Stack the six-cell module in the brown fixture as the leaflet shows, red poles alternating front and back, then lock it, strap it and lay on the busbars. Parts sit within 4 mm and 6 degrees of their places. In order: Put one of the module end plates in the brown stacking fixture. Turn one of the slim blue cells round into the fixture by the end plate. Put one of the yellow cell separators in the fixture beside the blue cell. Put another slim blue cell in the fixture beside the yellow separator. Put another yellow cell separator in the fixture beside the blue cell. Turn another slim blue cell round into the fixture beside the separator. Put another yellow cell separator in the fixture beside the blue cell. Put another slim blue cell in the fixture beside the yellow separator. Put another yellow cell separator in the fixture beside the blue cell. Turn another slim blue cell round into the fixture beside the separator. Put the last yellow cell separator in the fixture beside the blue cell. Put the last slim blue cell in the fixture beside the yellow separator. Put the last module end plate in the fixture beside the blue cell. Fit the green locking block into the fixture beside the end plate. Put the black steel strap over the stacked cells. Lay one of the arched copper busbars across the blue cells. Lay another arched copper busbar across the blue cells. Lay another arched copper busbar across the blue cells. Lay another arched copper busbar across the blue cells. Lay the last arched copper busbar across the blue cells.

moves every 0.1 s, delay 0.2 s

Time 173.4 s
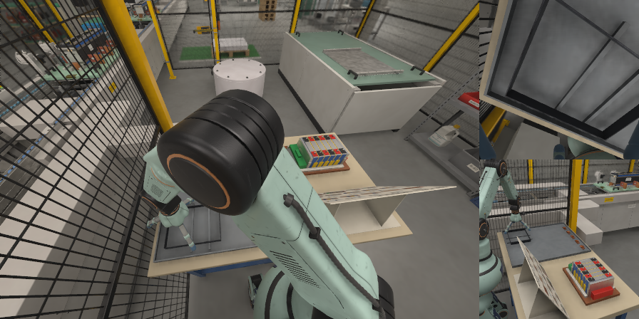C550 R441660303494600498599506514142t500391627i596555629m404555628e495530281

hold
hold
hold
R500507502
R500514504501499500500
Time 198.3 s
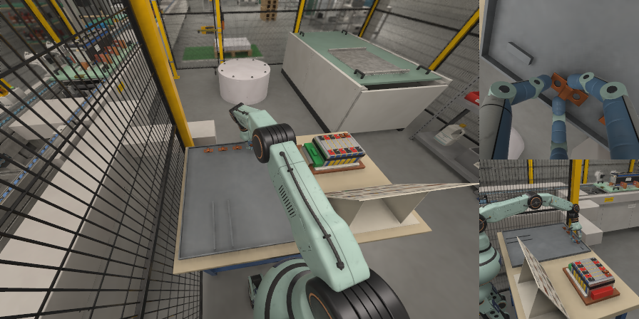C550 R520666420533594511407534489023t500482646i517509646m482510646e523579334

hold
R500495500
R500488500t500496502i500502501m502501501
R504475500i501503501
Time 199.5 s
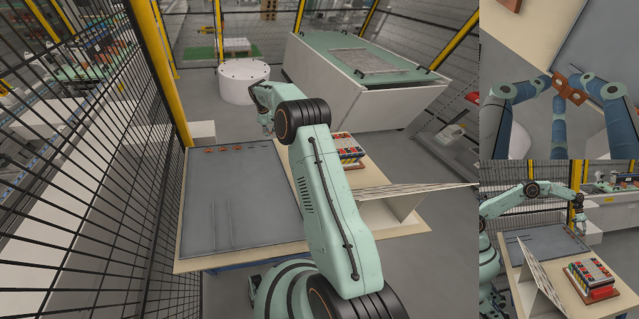C550 R547638418533594511407534489024t500481647i518511647m483510647e538555329

R565494498i496499498
R564494497i496498498m503499498
R564494497
R565494497i496498499
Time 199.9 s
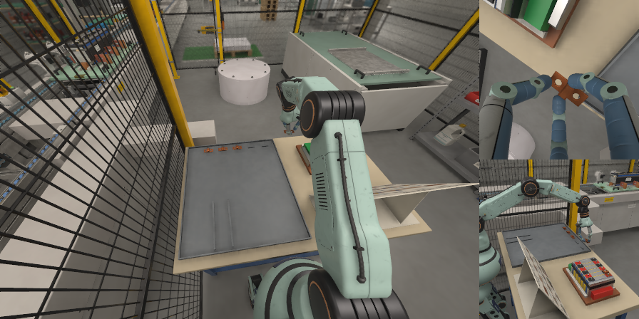C550 R575635417532594511406534489023t500481647i518510647m483509647e552550327

R565494497m504500499
R564496498i495499499
R564499498
R561504497i495499498
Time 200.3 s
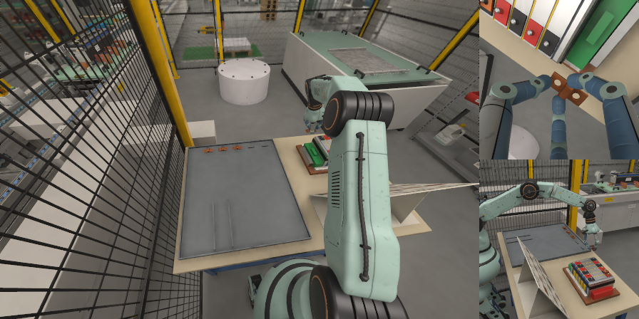C550 R604633416532594511406533489023t500481647i518509647m483510647e565552327

R558508497
R545509498i495499498
R529507499
R514504499i495500498
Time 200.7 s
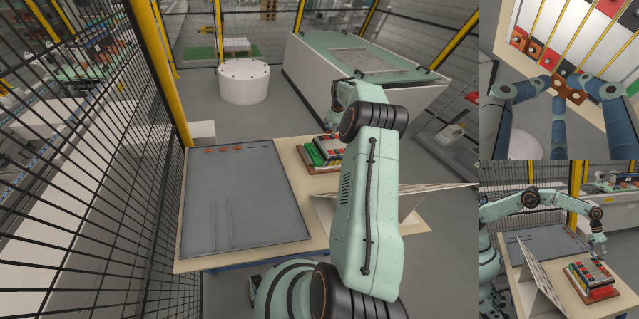C550 R626635414532594511406533489023t500481647i517509647m483510647e575558327

R505501500m505499498
hold
Ri494500498
hold
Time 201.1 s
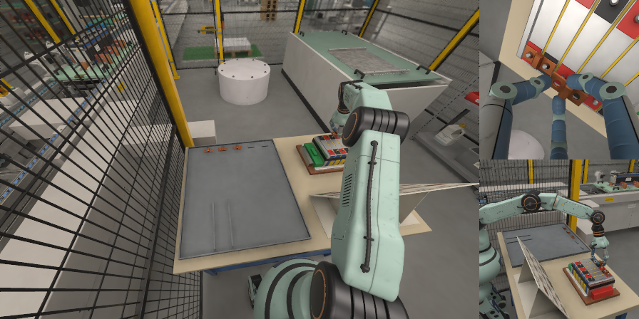C550 R632636414533594511407534489023t500481647i517510647m483510647e580562328

R500502500
R500505499i494499498m506500499
R499507499499500501500
R500506499
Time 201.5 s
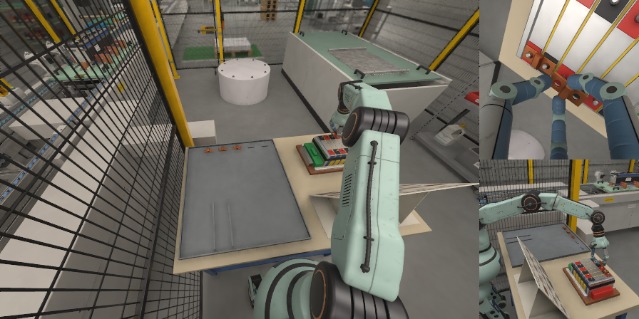C550 R632638414533594511407534489023t500481647i517510647m483510647e580562328

R500505500500500500500m506499498
R500505500
R499506500
R500505500
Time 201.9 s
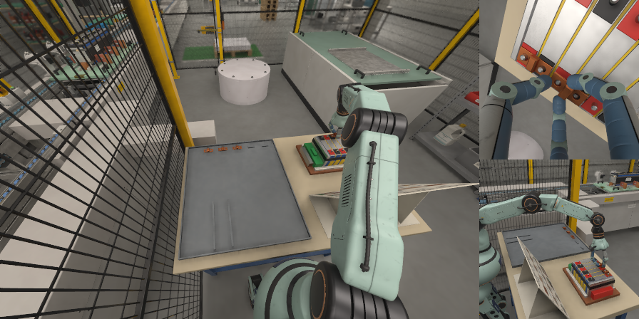C550 R631640414532594510406533489023t500481647i517510647m483510647e580563328

R500503500t500490500i503504499m497504498
Ri505505499m496505498
R500501500i506506499m495506498
Ri506505499m494505499
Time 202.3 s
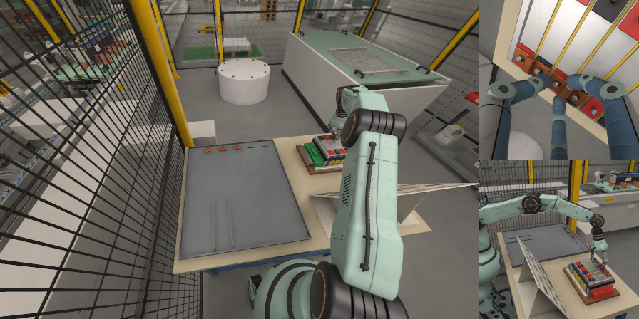C550 R631642414532594510406533489031t500474647i519511646m481512646e580564328

Ri504502501m494503501
Ri503500501
Ri503500502m498499502
hold
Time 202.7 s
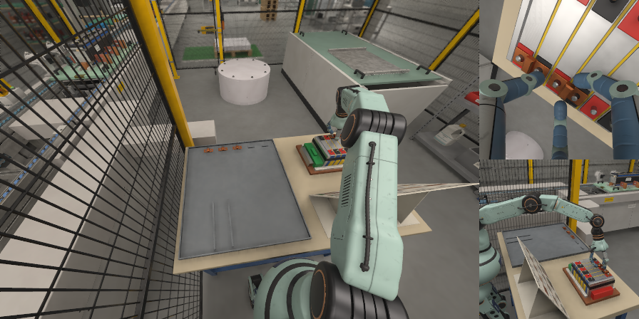C550 R631642414532594510406533489042t500471647i524514646m474516646e580564328

hold
Ri503501502
hold
R500497500i504501502
R500489500
R497485500501502501500t500499500i503501500
R489489500502507503500i500500499
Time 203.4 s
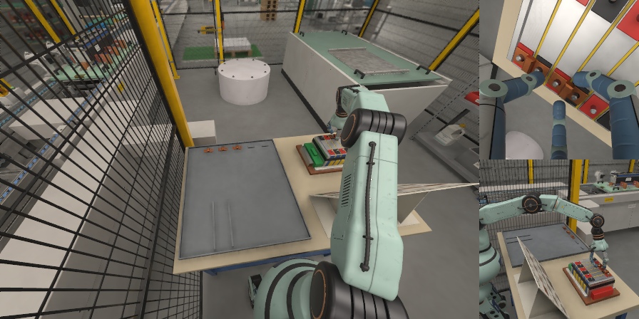C550 R631640414532594510406533489043t500471647i526515648m474515647e580563328

R474495501504516505500i499500499
R457496501506527509500
R444498501507536512500
R437502501507541513500
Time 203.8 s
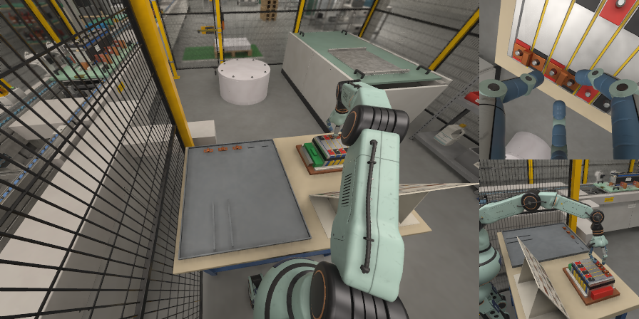C550 R623636414528595510404528507044t500470647i527515647m474515647e575558328

R433506501506543513500
R433508501505544513500
R433510501503544513500
R432512501501545513500
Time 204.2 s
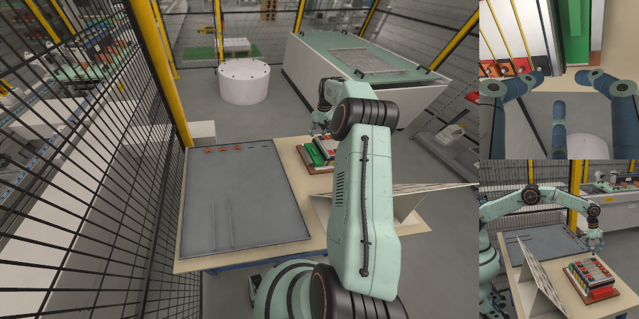C550 R596638414516599507424508564044t500470647i526515647m474515647e565555328

R432512501500545512500
R434512501499544512500
R433512501497544512500
R433511501495545512500
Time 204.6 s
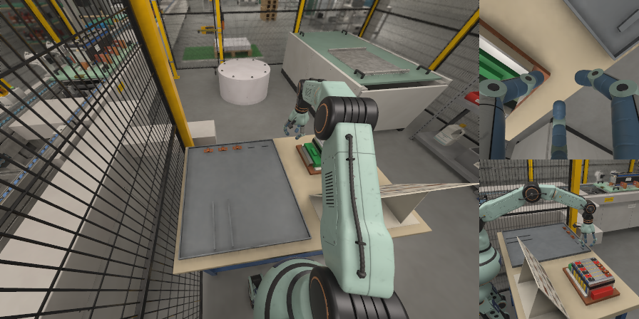C550 R566642415502600503480497598044t500470647i526515647m474515647e555556330

R433511501493545511500
R433512501492544510500
R434513502491543510500
R434514502489543510500
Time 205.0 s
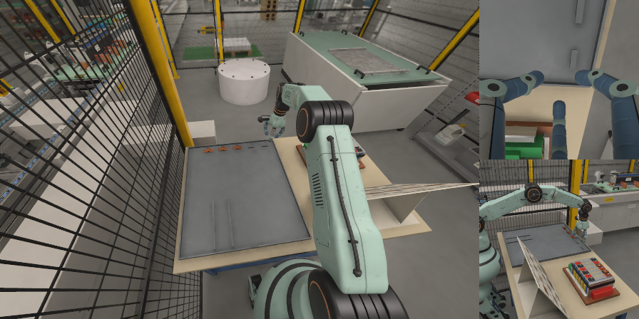C550 R536647415487599499545507589044t500470647i526515647m474515647e545562333

R435517501488542509500
R441519501488538508500
R451518501489532507500
R467514501492522505500
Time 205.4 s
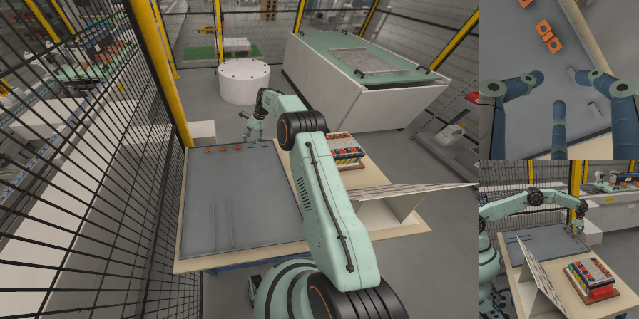C550 R508654416473596496587526543044t500470647i526515647m474515647e535573335

R481508501496512503500
R492504501
hold
hold
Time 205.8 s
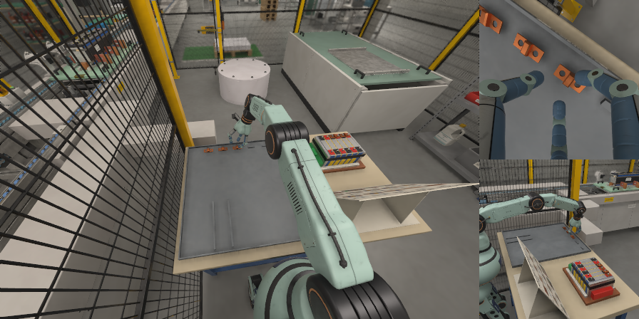C550 R495658416466594495593534514044t500470647i526515647m474515647e532579336

hold
R500506500
R500512500500501499500
R500516500
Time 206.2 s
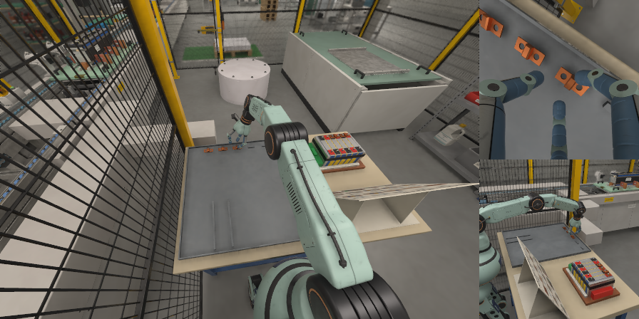C550 R495659416466594495593534514044t500470647i526515647m474515647e532580336

R499515501t500506500i494497500m505497500
R500511501t500502499i497498499m502498499
R500507500t500505499i493496498m506496498
Rt500505500i495497500m505497500
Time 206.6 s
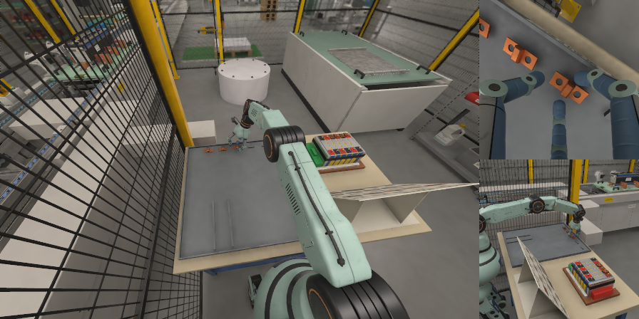C550 R495665416467594495593534513037t500474647i523514647m477513647e532584337

Rt500504501i497498501m503498501
R500500500t500504501i497499501m503499501
Rt500501500i498499500m502499500
Rt500505498i493496497m507496497
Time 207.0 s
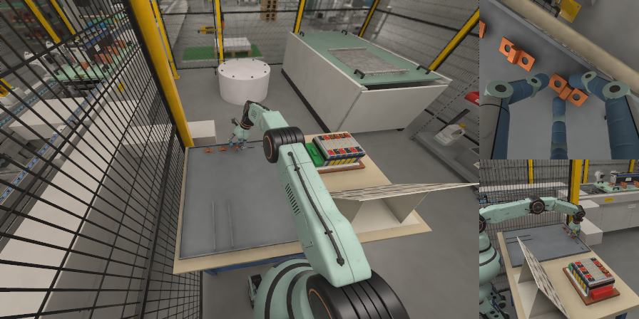C550 R495666417467594496593534513028t500478647i519511647m481511647e532584337

Rt500503499i497498499m503498499
Rt500505499i494497498m506497498
Ri495498498m505498498
Rt500502499
Rt500497501i499501500m501501500
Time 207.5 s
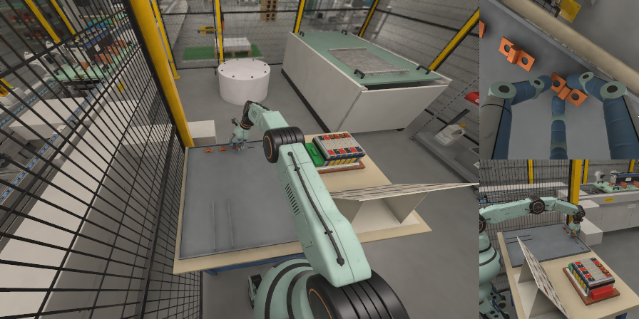C550 R495666416467594496593534513021t500483646i517509646m483509646e532584337

Ri499502501m501502501
R500494500
R500486500m502502500
R505472500501496499500
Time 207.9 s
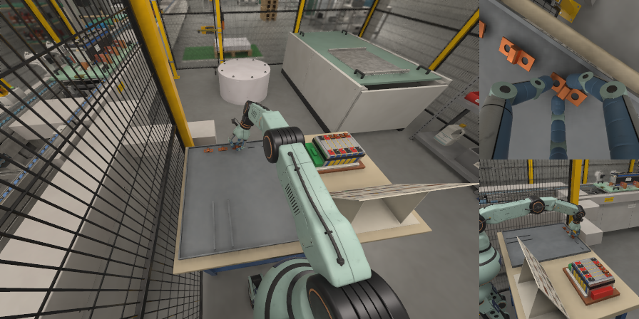C550 R495666416467594496593534513024t500481646i518510647m482510647e532583337

R513460499503491498500i497500499
R525451499506482497500i497499499m503499499
R538450498509472495500
R551462498511463493500i497499499
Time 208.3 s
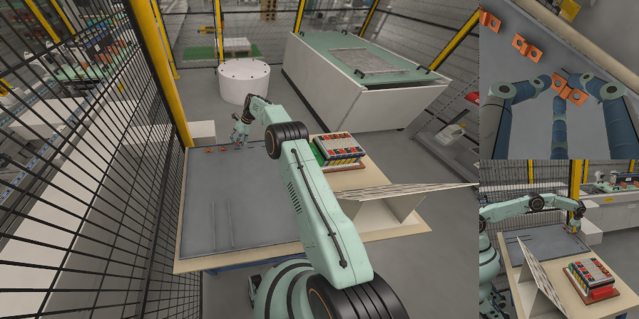C550 R499652416469595496592531523025t500481646i518511647m482511647e534572335

R561476498512455492500i496499498
R566487498511451491500m503499499
R569492498509449489500i496499498
R569494498507449489500m504498498
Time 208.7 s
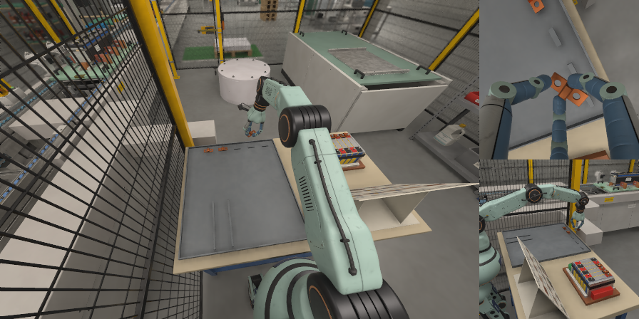C550 R522638415481598498565515575024t500481646i517510647m482510647e543559332

R568495498505448489500i496499499
R569495497503447488500
R567495498501449488500
R567495498499449488500m504500499
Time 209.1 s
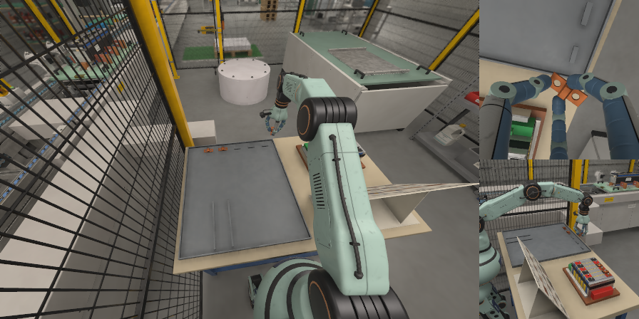C550 R552635414498600499494501600023t500481646i517510647m482509647e552554329

R570495498497447488500
R569496498495448488500i496499498m505500498
R568499498493449487500
R565504498491452487500i495499498
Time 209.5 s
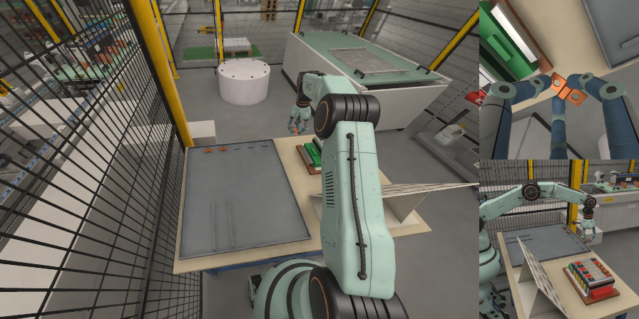C550 R582633413514599501426509567023t500481646i517510647m482509647e562553328

R562509499490455487500m505500499
R549511499491464490500
R533509499494476493500
R517505500497487496500
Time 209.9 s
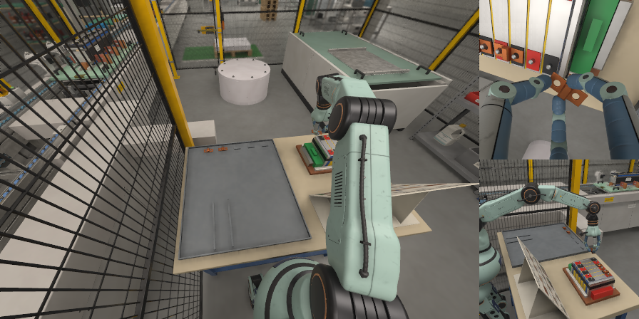C550 R610635412529596503404529503023t500481646i517509647m483510647e570557328

R507503500
R501501500500499499500m506499498
R500500500
Ri494499498
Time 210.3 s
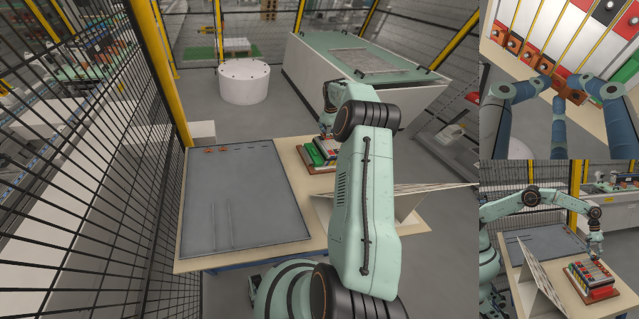C550 R616637412533594504407533485023t500481646i517509647m483510647e572557328

hold
R500502500501501500500
R500504500503502500500
R500506500504502500500
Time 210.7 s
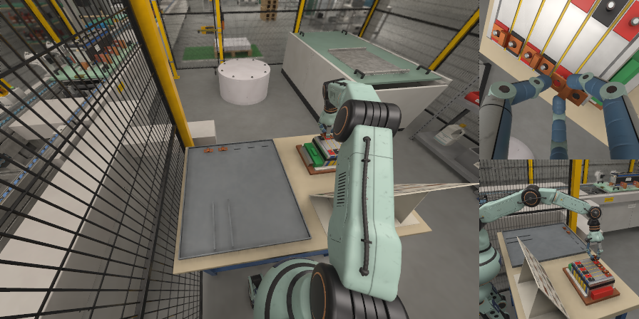C550 R616637412533594505407534486023t500481646i517509647m483510647e572557328

R500506500
R500505500i493499498
R500506500
R500506500
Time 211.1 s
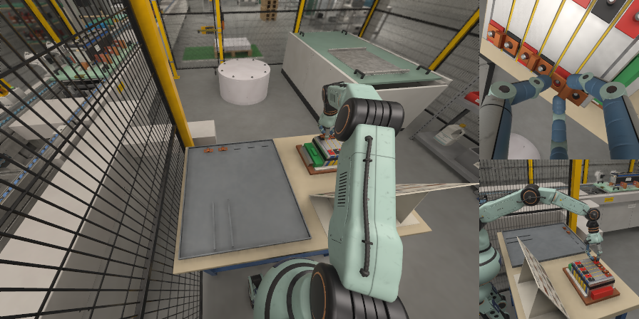C550 R616639412533594507407534489023t500481646i517509647m483510647e571556328

R500505500
R500503500t500490500i503505499m498505498
R500502500i504506499m496506498
R500501500i506507499m495506498
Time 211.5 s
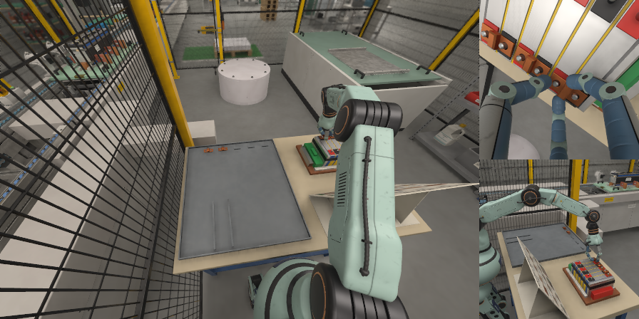C550 R616641412533594507407534489025t500479647i517509646m482510647e572557328

Ri506507500m495505499
Ri507507501m495503500
Ri507506502m496500501
Ri507505502m498499502
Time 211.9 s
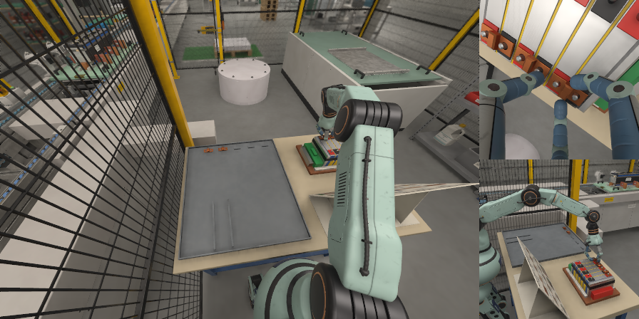C550 R616641412533594507407534489039t500471646i521513644m477516645e572557328

Ri503500502
Ri502499502m500499501
Ri502499502
Ri502499501
R501498500
R501490500i503499501
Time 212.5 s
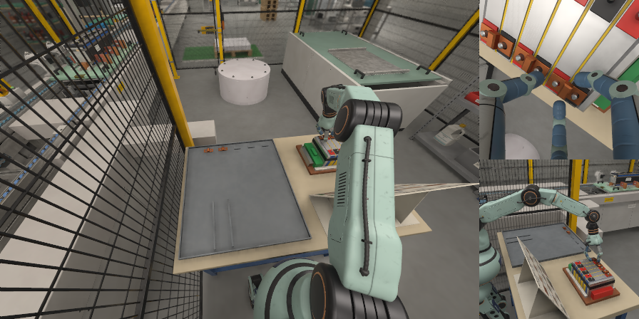C550 R616641412533594507407534489042t500471646i524515646m475515647e572557328

R497484501501502500500t500499500i502500500m499500500
R490488501502506501500i501500500
R478495500504512504500i499501500
R463497500506522507500
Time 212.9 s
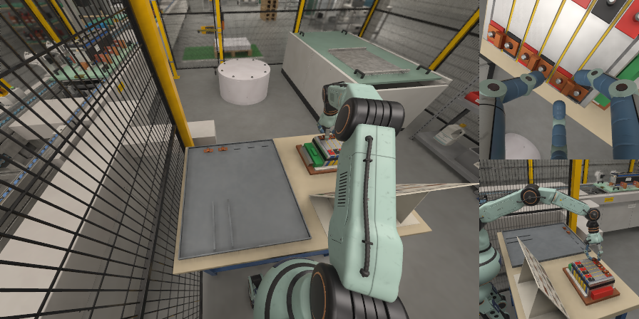C550 R615637412533594508406534491044t500470646i527514647m475515647e570555327

R449497500508531510500i499500500
R440500500509536511500
R438503500508538512500
R436506500507540512500
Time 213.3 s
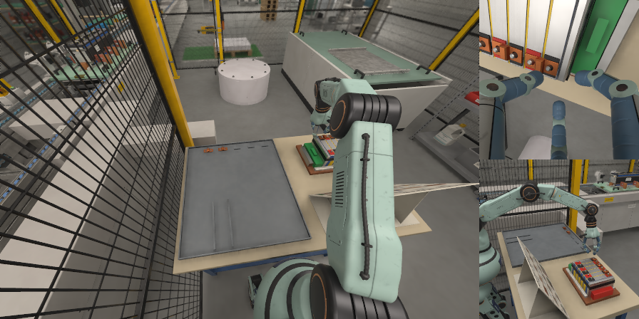C550 R598636412525597507407522529044t500470646i526515647m474515647e563550326

R437510500505540512500
R437510501504540512500
R437510501503540512500
R436510500501540512500
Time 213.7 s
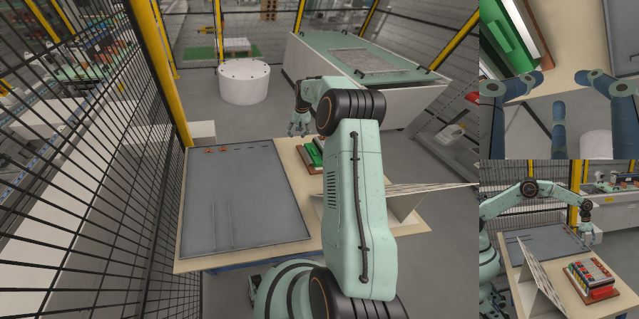C550 R569639412513599506438503578044t500470646i526515647m474515647e554550327

R436511500500540512500
R437510501499540512500
R437510501498540512500
R436511500496541511500
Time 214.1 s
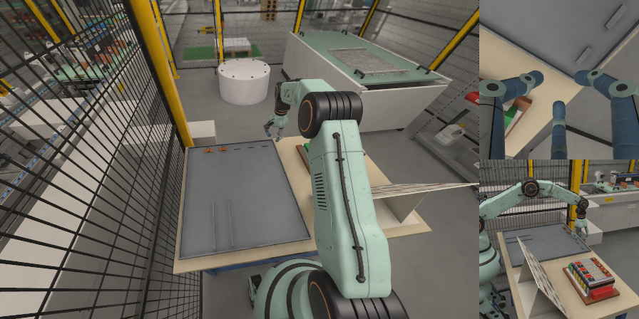C550 R541643413499600504494496600044t500470646i526515647m474515647e544553328

R436510500495541511500
R436511501494540511500
R438511501493539511500
R437514501491539511500
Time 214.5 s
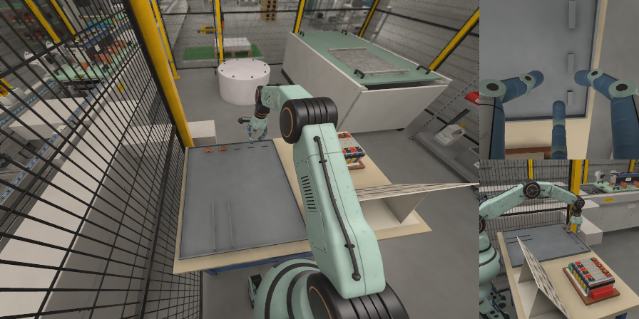C550 R513648413485599503552505585044t500470646i526515647m474515647e534559330

R440516501490537510500
R445519501490535509500
R454518501491529508500
R468513501494519506500
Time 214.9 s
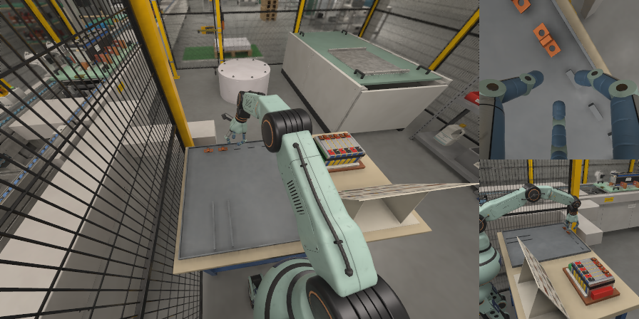C550 R486654413473596501588524542044t500470646i526515647m474515647e525570332

R481509500497511504500
R493504500499505502500
hold
hold
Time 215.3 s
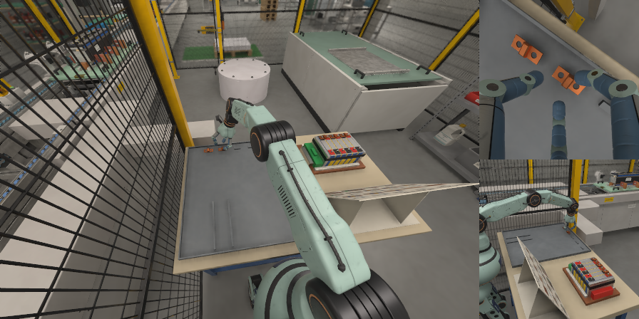C550 R474659413466594502593533516044t500470646i526515647m474515647e521576333

hold
R500506501
R499512501
R499515501
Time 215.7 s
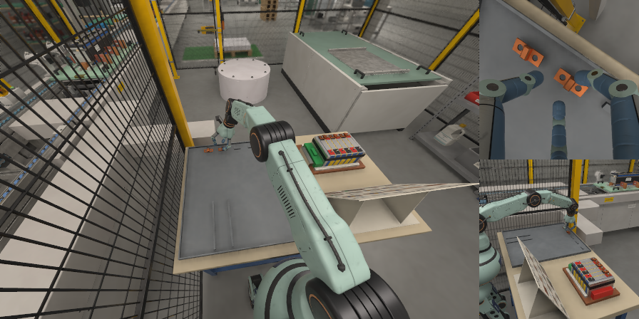C550 R474659413466594502593533516044t500470646i526515647m474515647e521577333

R500514501t500506500i494497500m505497500
R501511500t500502500i497499499m502499500
R500507500t500504499i493496498m506497498
R500503500t500505500i495497500m504498500
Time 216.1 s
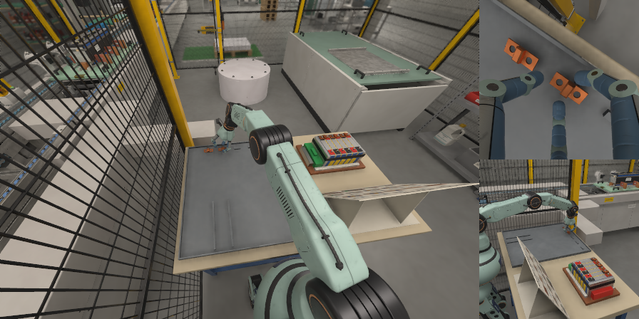C550 R474665414466594502593533516040t500472647i524514647m476514647e521581334

Rt500504500i497498500
Rt500504501i497498501m502499501
Rt500504500m504498500
Rt500502499i497498499m503498499
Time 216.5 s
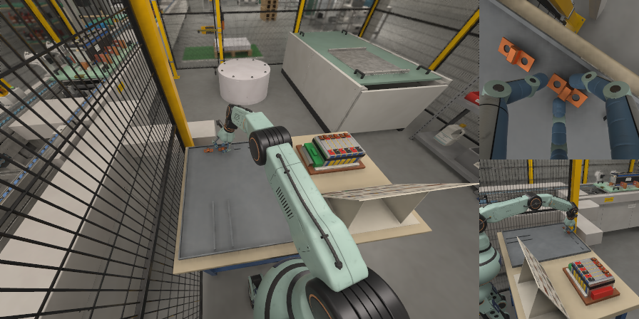C550 R474666414466594502593533516030t500477646i519511646m479512646e521581334

Rt500504498i494496497m506496497
hold
Rt500503499i494497498m506498498
hold
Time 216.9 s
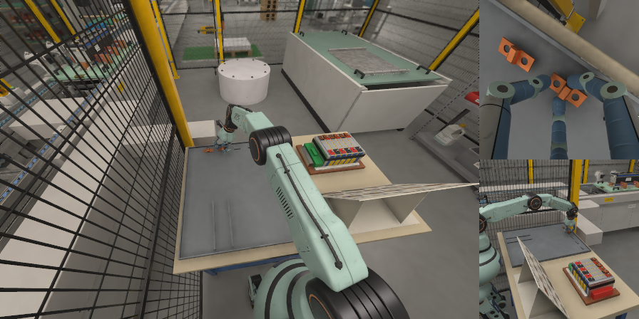C550 R474666414466594502593533516024t500480646i517509646m482510646e521581334

Rm505499499
hold
R500495500
R500487500
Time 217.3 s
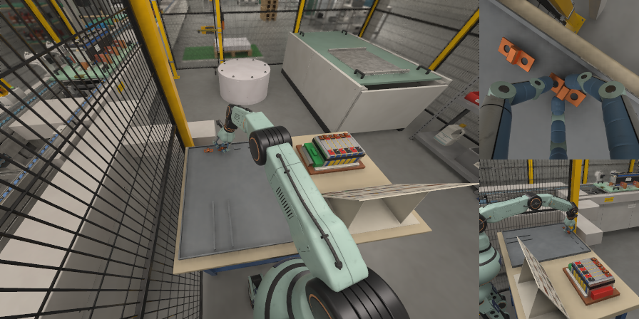C550 R474666414466594502593533516021t500483645i516507646m482509646e521581334

R504475499501498500500
R509463498502495499500
R520454497503489497500
R534453495505483495500
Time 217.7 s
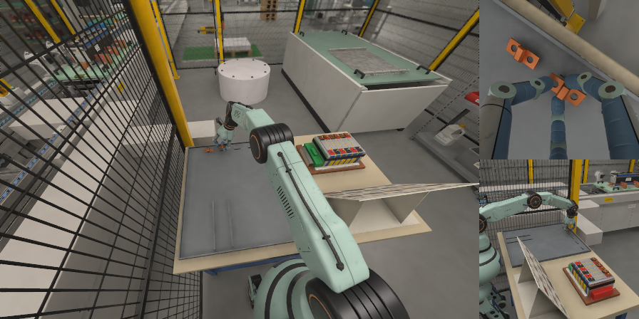C550 R475658413466594502593533518021t500483645i516507646m482509646e522573332

R546461494507477494500
R557472493508471493500
R562485492507467492500
R564493491507466491500
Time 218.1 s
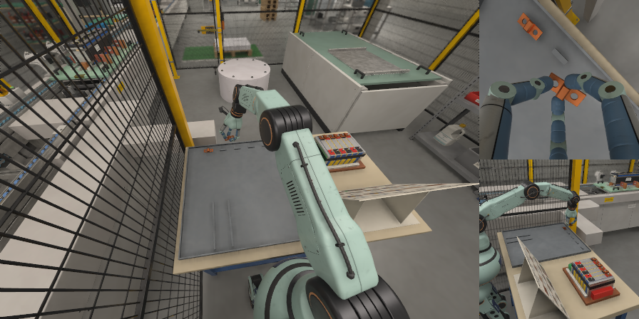C550 R491640411472596502585523546021t500483645i516507646m482509646e530556328

R565497491506466491500
R566497491505465491500
R565497491504465491500
R565497491503465491500
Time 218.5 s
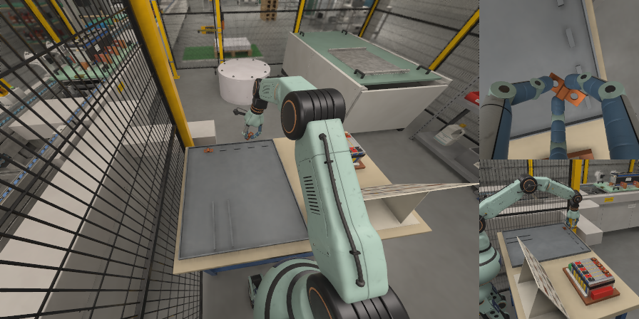C550 R519637407483599501554508584021t500483645i516507646m482509646e541547324

R564497491502465491500
R565497491501465491500
R565497491500465491500
R565497492499465491500
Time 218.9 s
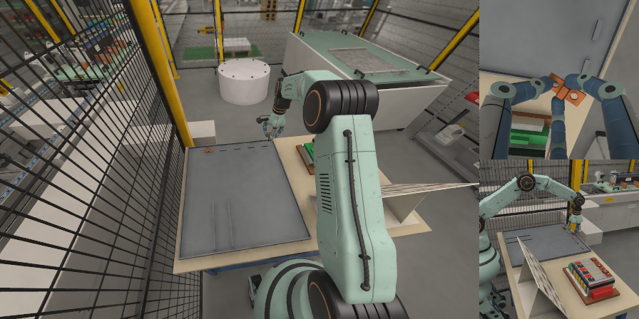C550 R547636403495600500504500600021t500483645i516507646m482509646e551541321

R564498492498466492500
R564498492497466492500
R565497491496465491500
R564497491496465491500
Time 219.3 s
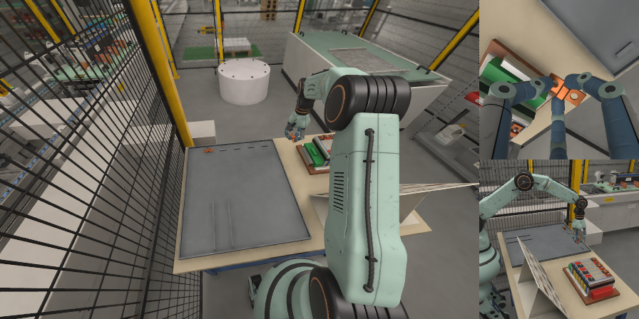C550 R575634399507600499454504589021t500483645i516507646m482509646e560540319

R565497492495465492500
R565497492493466492500
R565500492492467492500
R564502491491466492500
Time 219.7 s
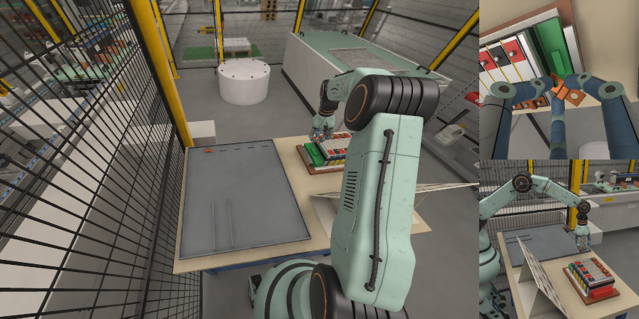C550 R604633395518598499417516553021t500483645i516507646m482509646e570540318

R561505492491468492500
R557509493491471492500
R545510494493477494500
R530508496495484496500
